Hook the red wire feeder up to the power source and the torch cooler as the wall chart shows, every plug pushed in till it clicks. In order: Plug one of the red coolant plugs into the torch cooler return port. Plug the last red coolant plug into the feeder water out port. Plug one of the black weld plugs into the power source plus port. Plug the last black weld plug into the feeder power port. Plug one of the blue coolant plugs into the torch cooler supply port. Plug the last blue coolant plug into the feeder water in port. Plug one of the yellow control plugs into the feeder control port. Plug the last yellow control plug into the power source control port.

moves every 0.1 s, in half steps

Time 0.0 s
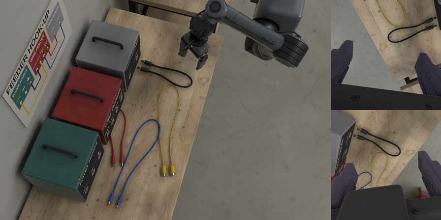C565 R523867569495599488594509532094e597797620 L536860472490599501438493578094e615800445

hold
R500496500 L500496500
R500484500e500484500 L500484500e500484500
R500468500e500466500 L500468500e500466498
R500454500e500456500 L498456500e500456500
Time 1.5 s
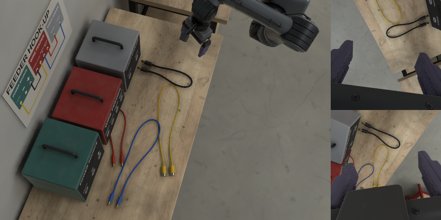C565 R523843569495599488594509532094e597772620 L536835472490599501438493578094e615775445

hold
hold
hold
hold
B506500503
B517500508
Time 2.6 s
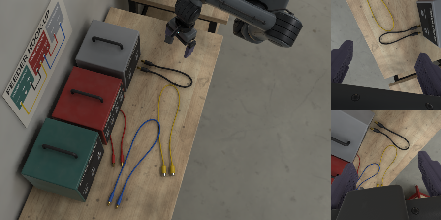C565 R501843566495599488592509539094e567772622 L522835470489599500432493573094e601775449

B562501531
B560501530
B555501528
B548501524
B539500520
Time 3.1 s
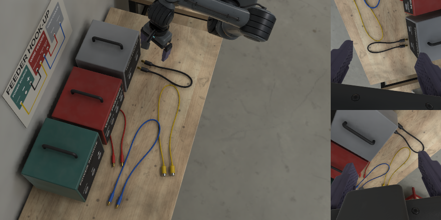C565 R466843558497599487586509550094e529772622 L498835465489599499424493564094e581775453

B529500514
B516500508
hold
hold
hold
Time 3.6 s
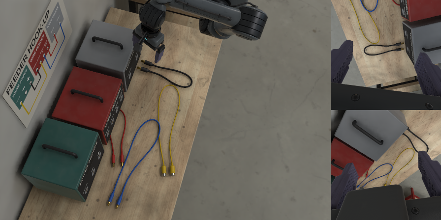C565 R459843555498599487584509553094e519772621 L493835463490599499422493562094e576775454

hold
hold
hold
L499512494498498500461
L498526486496496501500
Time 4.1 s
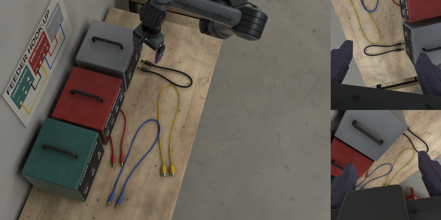C565 R459843555497599487585509553094e519772621 L493836463490599498422493562094e576776454

L498546475492494501500
L495564463488490502500
L495584453485486504500
L494596445483484504500
L495602443482484501500
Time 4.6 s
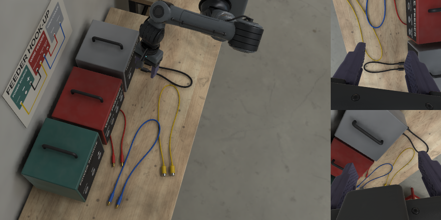C565 R459843555497599487585509553094e519772621 L492856451489598485416498554055e573782445

L495604443482484501500
L495604443480484501500
L495602441480486501500
L495602441482486501500
L497602441482484501500e435528478
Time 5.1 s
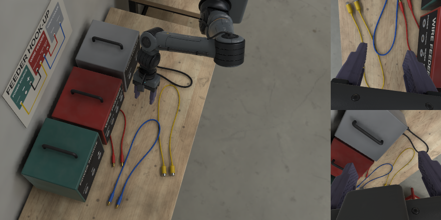C565 R459843555497599487585509553094e519772621 L491885435492594467409507540055e560790436

L497600441480484501500
L497598441478484501500
L499592439477482505500
L499586437474480510500
L502578434470476514500
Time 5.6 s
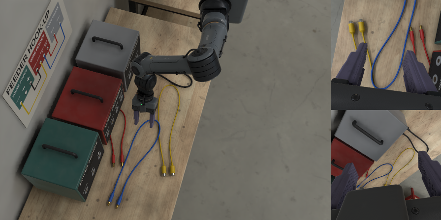C565 R459843555497599487585509553094e519772621 L490911418497585447403510522055e540803430

L506572434467472515500e426562495
L507562442469474516500e415544513
L505550452474478512500e418534522
L501534466480484509500e439532517
L501522480489490504500
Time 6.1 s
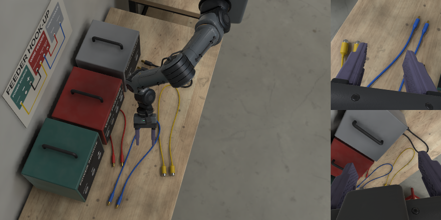C565 R459843555497599487585509553094e519772621 L492927404502568427400501499055e520816433

L501510492496496501500
hold
hold
hold
Le509510491
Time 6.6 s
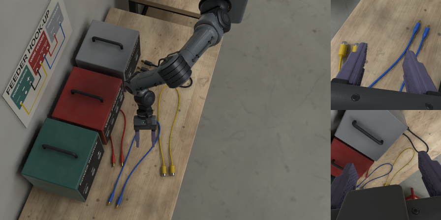C565 R459843555497599487585509553094e519772621 L492928403502567426400500497055e518817433

Le521522481
L500500498e526528478
L499502496500500502500e525518482
L495504491501504506500e524504487
L491510482506508513500e543496482
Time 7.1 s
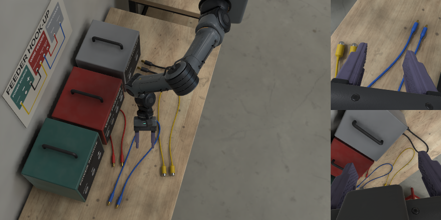C565 R459843555497599487585509553094e519773621 L491929402499568427400497499055e525822428

L484520471513512522500e571494474
L476532470514514526500e575496475
L465540477515518524500e551496485
L455548491511520518500e524514489
L446554512505518505500
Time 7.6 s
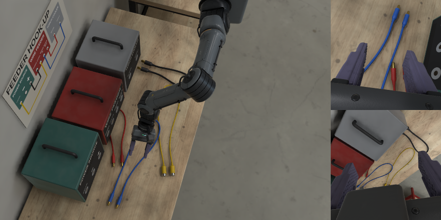C565 R459843555497599487585509553094e519773621 L482940396475573437403478512055e539823423

L449550527501512496500
L466534525497506493500
L479522517495504493500e564634489
L484520514495502493500
L479522517497502493500
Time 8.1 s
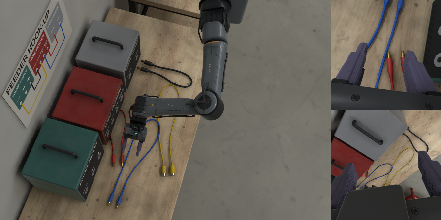C565 R459843555497599487585509553094e519772621 L474948401477574436403484517055e552857419

L479524519497504493500
L477524521495504493500
L470534528492504489500
L464542535490506484500
L471536530494506489500
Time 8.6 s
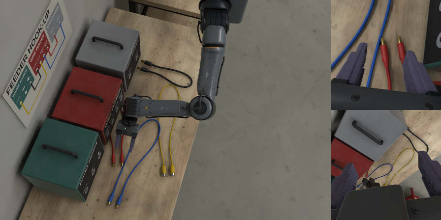C565 R459843555497599487585509553094e519772621 L466957409482572433403496522055e549881428

L483522516495504493500
L495508503
L498502502
hold
hold
L499508494498500500484
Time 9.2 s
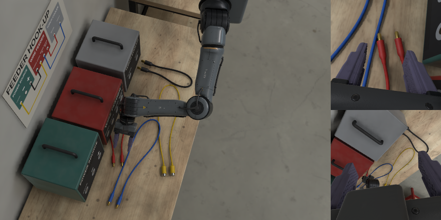C565 R459843555497599487585509553094e519772621 L464960411483571432403500524055e546884430

L496516483496500499500
L494528471494500501500
L494538463491500503500
L495546467491500503500
L496544473491500503500
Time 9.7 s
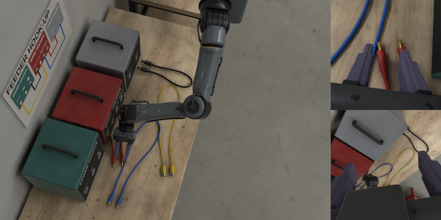C565 R459843555497599487585509553094e519772621 L463968403483567427403501523039e543883429

L496542485
L499538496500502502500
L500528500
L502526502502502500460
L502526502
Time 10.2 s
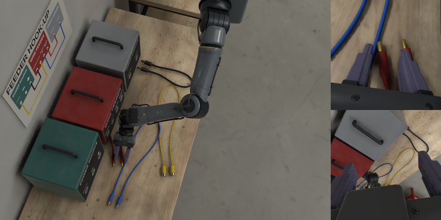C565 R459843555497599487585509553094e519772621 L462974401483564425403501523040e541884431

hold
hold
hold
hold
L489526508
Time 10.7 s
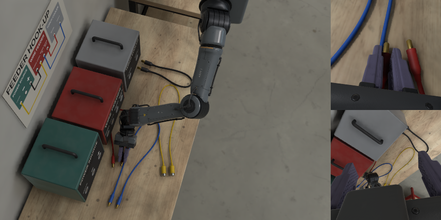C565 R459843555497599487584509553094e519772621 L464974400485564424403503523014e541885431

hold
hold
hold
Le509516505
Le519524509
Le519522511
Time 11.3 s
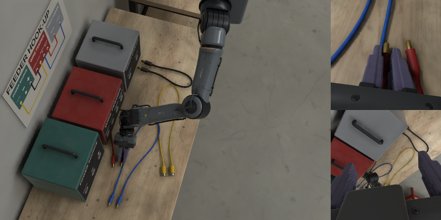C565 R459843555497599487585509553094e519773621 L464974400485564424403503522014e543887432

L493520509505502505500e515518508
L499502504502502502500e514506500
L508482501500498500500
L516470500500492502500
L524464502499484506500
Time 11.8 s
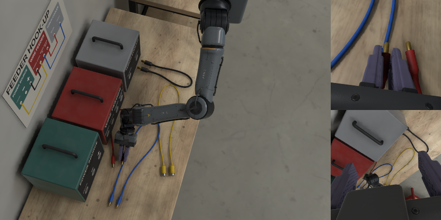C565 R459843555497599487585509553094e519773621 L464972400485564424402502521014e548888432

L535468511500474510500
L546476519502464514500
L555484523500456516500
L561490525498452516500
L564496530496450516500
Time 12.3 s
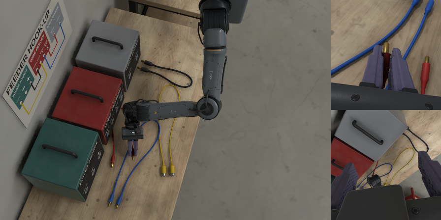C565 R459843555497599487585509553094e519772621 L478964405504563422402488485014e558897438

L562500530496450516500
L554502528494456513500
L545502525495464509500
L530502519497474506500
L519502511497484504500
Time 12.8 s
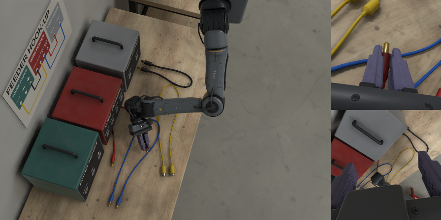C565 R459843555497599487585509553094e519772621 L492964412526561426416477451014e563905445

hold
hold
hold
L500500498
L503500494
L503500490
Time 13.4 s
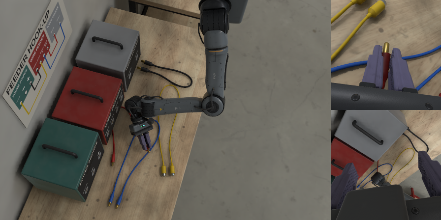C565 R459843555497599487585509553094e519772621 L493964412528561426418475449014e563905445

L503500490
L505500491
L505500491
L504500488
L504500488
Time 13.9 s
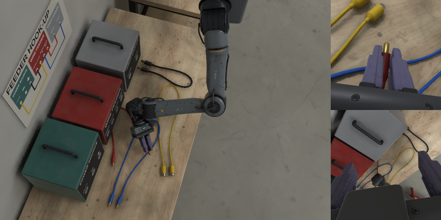C565 R459843555497599487585509553094e519772621 L495964410528561426418475449014e565904444

L505500491
L505500491
L503500490
L503500490
L505498491
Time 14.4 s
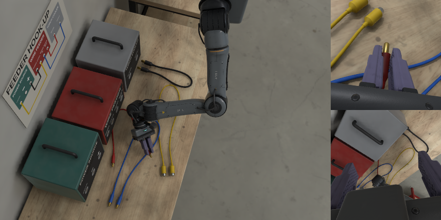C565 R459843555497599487585509553094e519772621 L496964407528561426418475449014e566903444

L506498489
L504500488
L503500490
L505500491
L505500491
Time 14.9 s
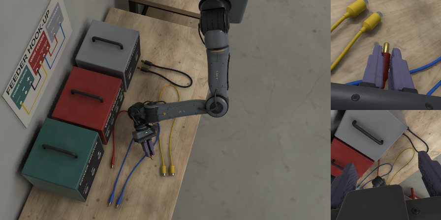C565 R459843555497599487585509553094e519772621 L497964404528561426418475449014e567903443

L506500489
L504500488
L503500490
L505500491
L505500491
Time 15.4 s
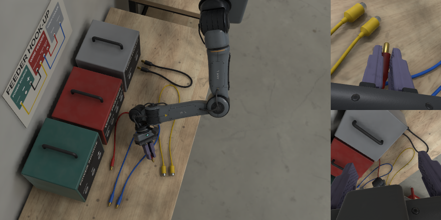C565 R459843555497599487585509553094e519772621 L499964401528561426418476449014e568902442

L506500489
L503500490
L505500491
L505498491
L503498490
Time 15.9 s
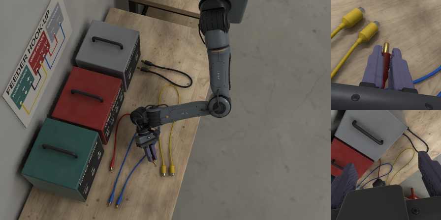C565 R459843555497599487585509553094e519772621 L500964399528561426418476449014e569901442

L503500490
L506500489
L506500489
L503500490
L503500490
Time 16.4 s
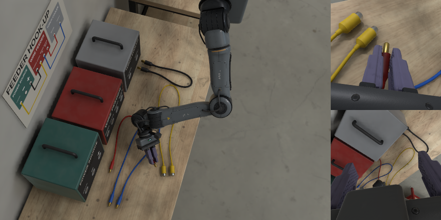C565 R459843555497599487585509553094e519772621 L501964396528561426418475449014e570900441

L505500491
L505500491
L503498490
L504498488
L506500489
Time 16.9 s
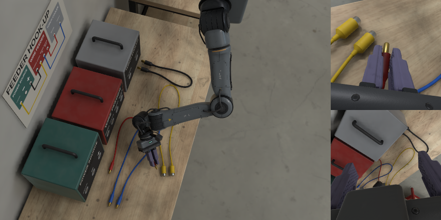C565 R459843555497599487585509553094e519772621 L502964393528561426418475449014e571900441

L505500491
L505500491
L506500489
L504500488
L503498490
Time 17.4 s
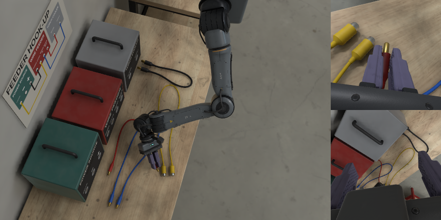C565 R459843555497599487585509553094e519772621 L504964390528561426418476449014e572899440

L503498490
L505500491
L505500491
L503500490
L503500490
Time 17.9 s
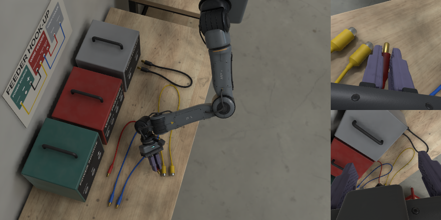C565 R459843555497599487585509553094e519772621 L505964387528561426418476449014e573898440

L506500489
L506500489
L505500491
L505500491
L503500490
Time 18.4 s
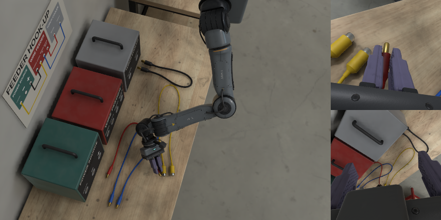C565 R459843555497599487585509553094e519772621 L507964384528561426418476449014e573897439

L503498490
L503498490
L505500491
L505500491
L506500489
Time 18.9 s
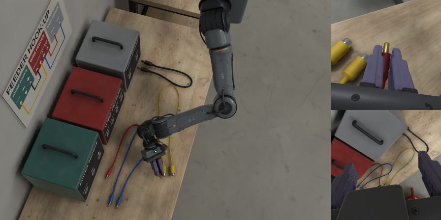C565 R459843555497599487585509553094e519772621 L508964382528561426418475449014e574897439

L506500489
L505500491
L503500490
L503498490
L504498488
